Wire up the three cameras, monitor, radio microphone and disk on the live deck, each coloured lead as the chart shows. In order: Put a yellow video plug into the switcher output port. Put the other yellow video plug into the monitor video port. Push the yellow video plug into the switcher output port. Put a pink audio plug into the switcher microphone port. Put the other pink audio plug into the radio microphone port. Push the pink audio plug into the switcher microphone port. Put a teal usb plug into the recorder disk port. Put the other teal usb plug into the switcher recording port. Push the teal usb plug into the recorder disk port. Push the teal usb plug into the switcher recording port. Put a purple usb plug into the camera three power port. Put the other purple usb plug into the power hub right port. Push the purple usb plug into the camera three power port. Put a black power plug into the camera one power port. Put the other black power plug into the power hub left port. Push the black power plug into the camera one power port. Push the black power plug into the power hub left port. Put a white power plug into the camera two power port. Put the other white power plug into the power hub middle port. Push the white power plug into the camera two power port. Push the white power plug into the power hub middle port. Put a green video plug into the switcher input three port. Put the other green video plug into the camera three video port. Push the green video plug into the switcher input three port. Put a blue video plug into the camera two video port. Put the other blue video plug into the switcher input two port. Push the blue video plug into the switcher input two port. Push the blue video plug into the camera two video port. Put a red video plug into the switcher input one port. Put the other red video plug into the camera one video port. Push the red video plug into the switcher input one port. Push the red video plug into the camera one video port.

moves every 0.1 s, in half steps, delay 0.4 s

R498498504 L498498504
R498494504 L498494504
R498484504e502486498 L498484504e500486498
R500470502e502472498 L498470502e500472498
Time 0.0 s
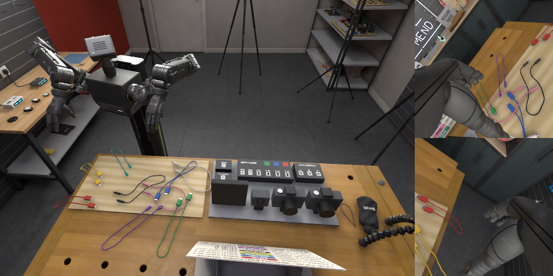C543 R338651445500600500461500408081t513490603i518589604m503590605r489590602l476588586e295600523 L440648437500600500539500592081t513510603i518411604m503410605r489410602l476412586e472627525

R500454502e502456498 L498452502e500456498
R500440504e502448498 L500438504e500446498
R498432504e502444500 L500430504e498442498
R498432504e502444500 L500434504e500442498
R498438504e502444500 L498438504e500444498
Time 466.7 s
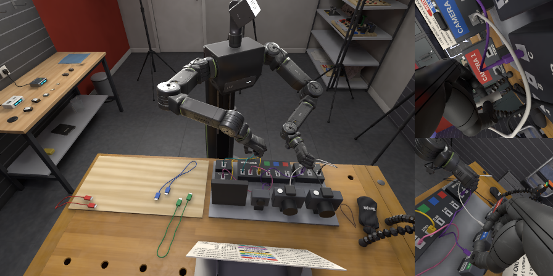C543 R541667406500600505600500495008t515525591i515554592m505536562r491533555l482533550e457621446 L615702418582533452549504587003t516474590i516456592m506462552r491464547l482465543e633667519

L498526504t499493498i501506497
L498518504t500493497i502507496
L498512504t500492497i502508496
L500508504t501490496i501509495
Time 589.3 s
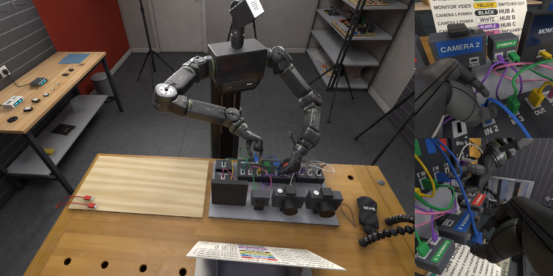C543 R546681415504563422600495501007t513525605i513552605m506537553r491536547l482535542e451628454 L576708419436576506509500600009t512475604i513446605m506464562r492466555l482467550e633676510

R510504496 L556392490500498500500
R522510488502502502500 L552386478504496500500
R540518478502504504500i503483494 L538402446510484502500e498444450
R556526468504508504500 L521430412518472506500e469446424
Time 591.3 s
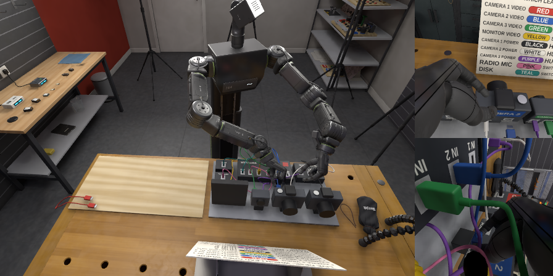C543 R571711399493566425600500491007t513526604i513552606m506537553r491536547l482535542e486646448 L588681389431572498477481595008t512475604i513446605m506464562r492466555l482467550e622654487

hold
R498498498498500498500
R496496494496498496500
R494496490492496492500
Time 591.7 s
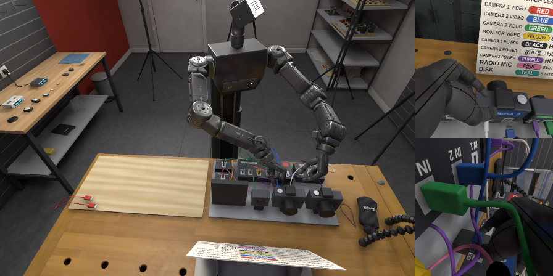C543 R571712399494566425600500492007t513526604i513552606m506537553r491536547l482535542e486647448 L588681389431572498477481595008t512475604i513446605m506464562r492466555l482467550e622654487

R494496486492496490500
R494498488
R496498490
R498498492
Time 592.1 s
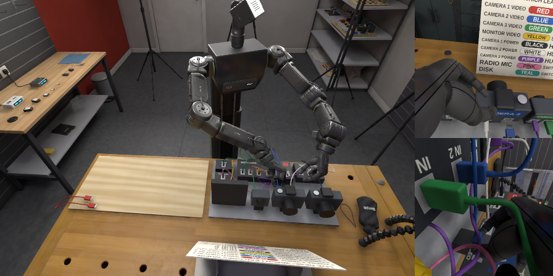C543 R571712399495565425600499492007t513526604i513552606m506537553r491536547l482535542e485647448 L588681389431572498477481595008t512475604i513446605m506464562r492466555l482467550e622654487

R498498492
R498498492
R498498488
R496500486
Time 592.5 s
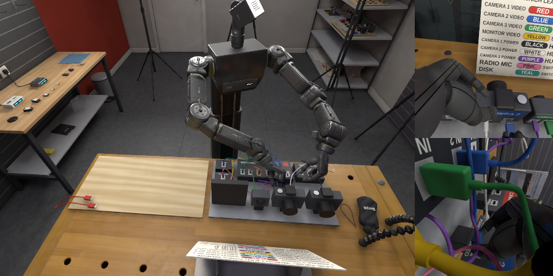C543 R570711396498563423600495493007t513526604i513552606m506537553r491536547l482535542e483650449 L588681389431572498477481595008t512475604i513446605m506464562r492466555l482467550e622654487

R496500484
R496500484
hold
hold
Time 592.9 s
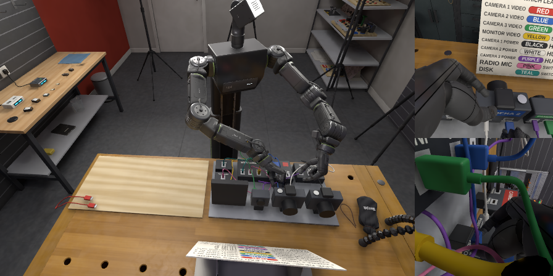C543 R571711395499563423600495494007t514525604i513552606m506537553r491536547l482535542e484650449 L588680389431572498477481596008t512475604i513446605m506464562r492466555l482467550e622654487

hold
R494502488498494504500t500523491i504477490
R492502488498490508500t500525490i504475488
R492500486498490508500i505474488
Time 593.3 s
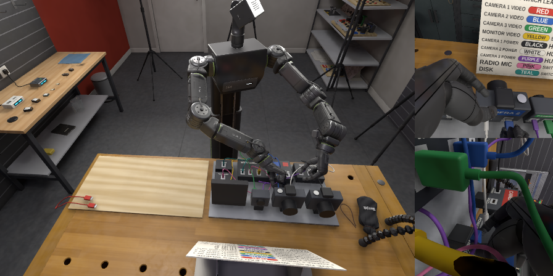C543 R571711395499564423600495494007t515525604i513552606m506537553r491536547l482535542e484650449 L588680389431572497477481596008t512475604i513446605m506464562r492466555l482467550e622654487

R492500484t500525490
R494500482
R494500480
hold
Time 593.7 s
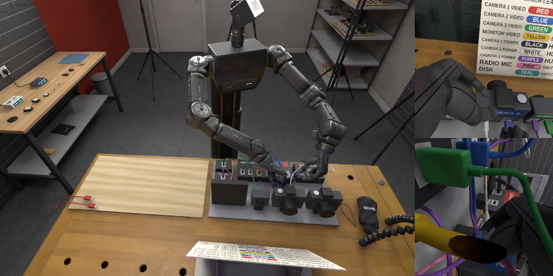C543 R571711395500563423600497497006t516526604i513552605m506537553r491536547l482535542e484649449 L588680389431572498477481596008t512475604i513446605m506464562r492466555l482467550e622654487

R492502482
hold
hold
R492502492t498513496i502486495
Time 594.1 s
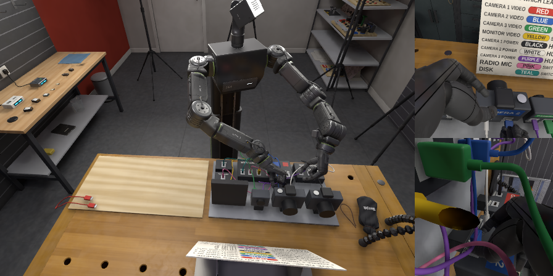C543 R571711394501563423600499500006t516526604i513552605m506537553r491536547l482535542e485647448 L588680389431572497477481596008t512475604i513446605m506464562r492466555l482467550e622654487

R494500500t499500500i500499500
Rt500499500i500501500
R494500500t500498500i500501500
Rt500498500i500501500
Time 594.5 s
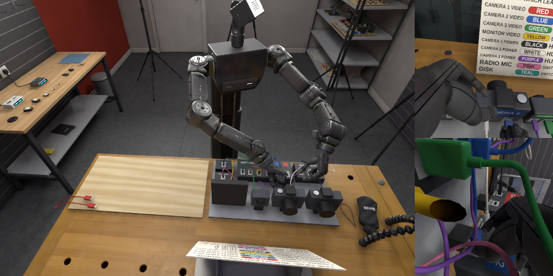C543 R571711394500563423600499500006t517526604i513552606m506537553r491536547l482535542e485647448 L588680389431572498477481596008t512475604i513446605m506464562r492466555l482467550e622654487

Rt500497500i500502500
Rt498492500i500508499m500500503r500499503l500499503
Rt497492500i500510499m500500505
Ri500507499m500500506r500498506l501498505
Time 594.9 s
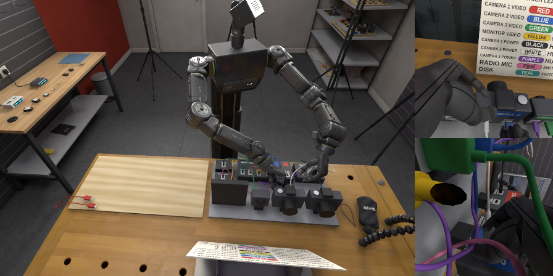C543 R570712393500563422600499499010t517524604i513555606m506537553r491536547l482535542e484647448 L588681388431572498477481595008t512475604i513446605m506464562r492466555l482467550e622654487

Rt498497500i500502500m500500505r500500503l500499502
Rm500499504r500500503l501498503
Rt499500500m500499503r500500502
R500498508500502500500t499500500
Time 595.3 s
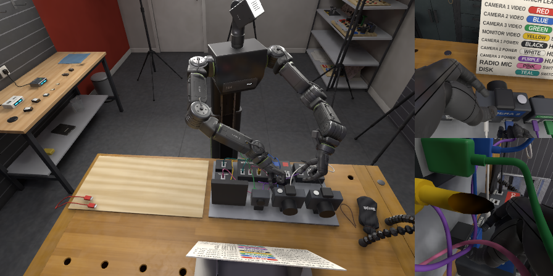C543 R570711394500563422600499499021t515517604i513563605m506537557r491535550l481534545e484648448 L588680389431572498477481596008t512475604i513446605m506464562r492466555l482467550e622654487

R500500514502506500500r500500502l500500501
R502502522502510502500
R504502530502514502500r500500501
R504500530502514502500l500501501
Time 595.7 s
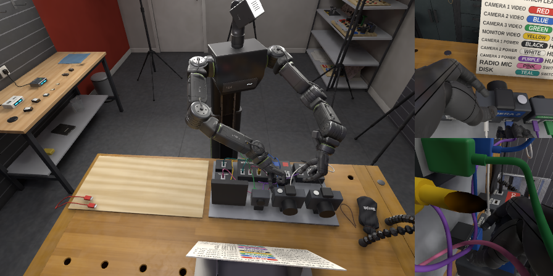C543 R570711394500563422600499499022t513515604i513564605m506536562r491534554l482532548e484648448 L588681389431572498477481596008t512475604i513446605m506464562r492466555l482467550e622654487

hold
R500498512
hold
hold
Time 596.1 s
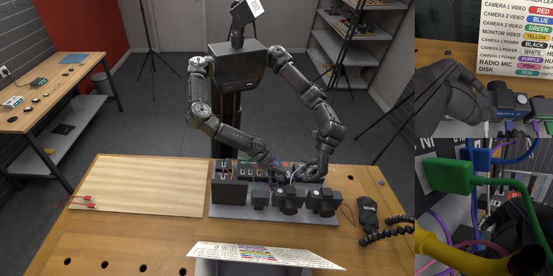C543 R571712397495564423600500493022t513515604i513564605m506536562r492534555l482532549e485648449 L588681389431572498477481595008t512475604i513446605m506464562r492466555l482467550e622654487

hold
Rt500505500i500495500
hold
Rt500505500i500495500
Rt500504500i500495500
Rt500504500i500495500
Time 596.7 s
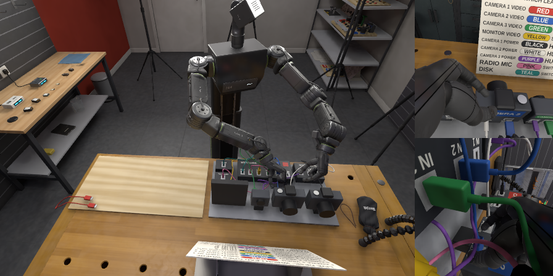C543 R571712398493564424600500491022t512515604i513564605m506536562r492534555l482533550e485648449 L588681389431572498477481595008t512475604i513446605m506464562r492466555l482467550e622654487

Rt500504500i500495500
Rt500504500i500495500
Rt500504500i500495500
Rt501504500i501495500
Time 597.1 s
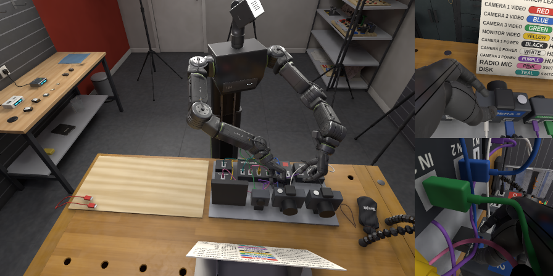C543 R571712398493564424600500491014t512520604i513558605m506536562r492534555l482533550e485648449 L588681389431572498477481595008t512475604i513446605m506464562r492466555l482467550e622654487

Rt501505500i501495500
Rt501505500i501494500
Rt500505500i500500499
Rt500505500i500501500
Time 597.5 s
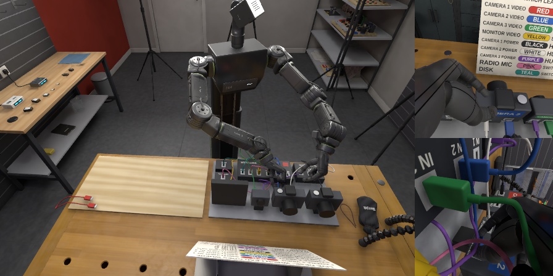C543 R571712398493564424600500491007t512524605i513552605m506536562r492534555l482533550e485648449 L588681389431572498477481595008t512475604i513446605m506464562r492466555l482467550e622654487

hold
Rt500504498i501493498
Rt501508497i502487496m500500498r500500498l501500498
Rt501511495i502484494m500500497
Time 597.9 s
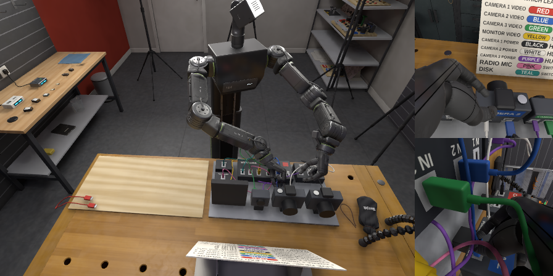C543 R571712398493564424600500491000t513530605i514548606m506536562r492534555l482533550e485648449 L588681389431572498477481595008t512475604i513446605m506464562r492466555l482467550e622654487

Ri502485495r500500498
Rm500500497r500500498l501500498
R498500502m500500497r500500498
Rr500500498l500500498
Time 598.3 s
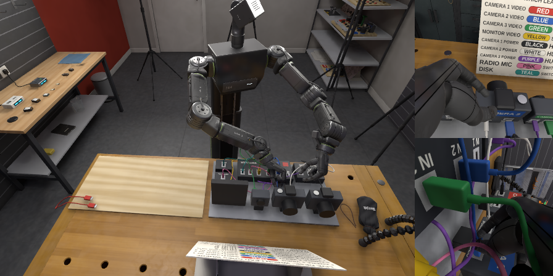C543 R571712398493564424600500491000t513530605i514548606m506536561r492534554l482533549e485648449 L588681389431572498477481595008t512475604i513446605m506464562r492466555l482467550e622654487

Rm500500497r500500498l500500498
hold
R498498502m500500497r500500498l500500498
hold
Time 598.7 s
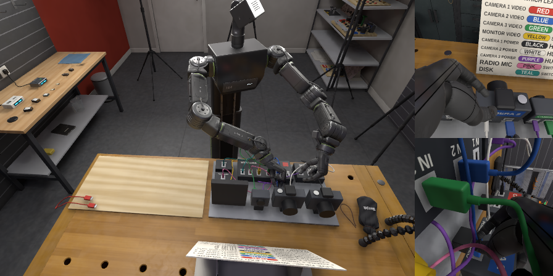C543 R571712399493564424600500491000t512530604i513547606m506536558r492534552l483533547e485648449 L588681389431572498477481595008t512475604i513446605m506464562r492466555l482467550e622654487

hold
Rm500501499r500501498l500501499
R498498500
R496498496
R496498492e510492498
R496498486e510492498
R496498480
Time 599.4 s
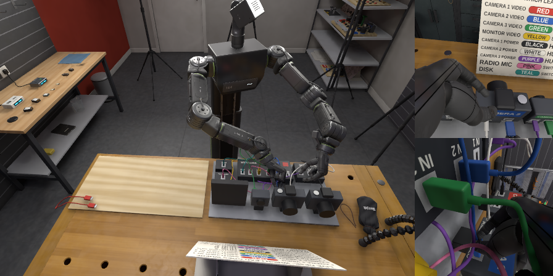C543 R571712399493564424600500491000t512530604i513547606m506537553r492535548l482534544e485648449 L588681389431572498477481595008t512475604i513446605m506464562r492466555l482467550e622654487

R494498476
R492500472
R490500472
hold
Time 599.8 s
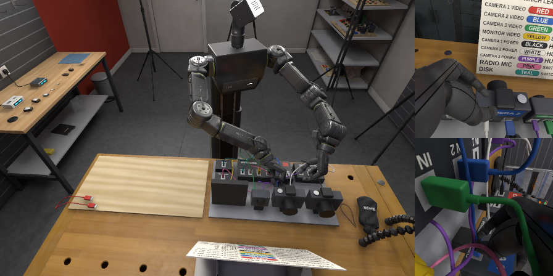C543 R571712398493564424600500491000t513530604i514547606m506537553r492535548l482534543e486647448 L588680389431572498477481596008t512475604i513446605m506464562r492466555l482467550e622654487

hold
hold
R492502494r500501500l500501500
R494502504t499509497i501492496m500500502r500500501l500500501
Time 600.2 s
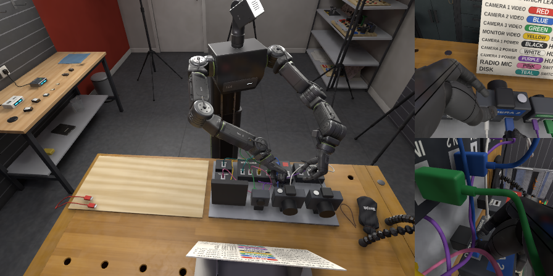C543 R571711397494565424600500491000t514529605i514546606m506537553r492535548l482534543e487647448 L588680389431572497477481596008t512475604i513446605m506464562r492466555l482467550e622654487

R494502506t499501499i500501499m500499506r500500503l500499503
Rt498496500i499507500r500499506l501498506
Rt499494500i499507500m499500507 L496498504
R496498504t499493501i499507500r500499504l500500503
Rt499496500i499506500m500500502r500499502
